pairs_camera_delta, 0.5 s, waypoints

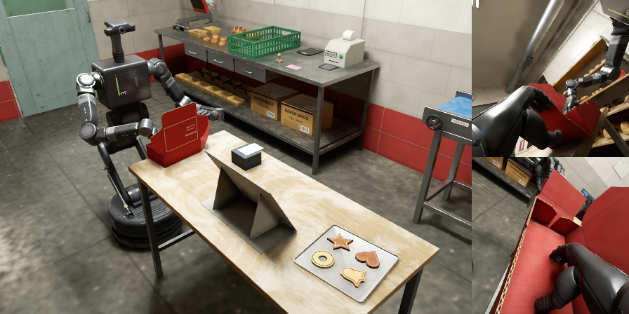R -359 -13 2125, 5 87 50, 90 -25 34, 85, tips 14 -4 124, 21 96 125, 4 97 124, -13 97 122, -27 96 107. L -227 -195 2289, -44 74 -50, 18 62 76, 50, tips 15 -14 124, 21 -78 125, 4 -80 125, -12 -80 121, -27 -82 109. Base. Camera 1879, -4 -86 -50

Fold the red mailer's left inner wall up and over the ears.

R: position x=-3 y=+10 z=+6 rotation rx=+0.2 ry=-0.5 rz=+0.8 grip=-3 thumb thumb_x=+1 thumb_y=+2 thumb_z=+1 middle middle_x=+0 middle_y=-1 middle_z=+1 ring ring_x=+0 ring_y=+0 ring_z=+0 little little_x=-1 little_y=+1 little_z=+0 | L: position x=-34 y=+4 z=-71 rotation rx=+13.0 ry=+16.3 rz=-7.1 grip=+2 thumb thumb_x=+0 thumb_y=+0 thumb_z=+0 index index_x=+1 index_y=-4 index_z=+1 middle middle_x=+0 middle_y=+0 middle_z=+0 ring ring_x=+0 ring_y=+0 ring_z=+0 | base forward=+0 left=+0 turn_left=+0.0
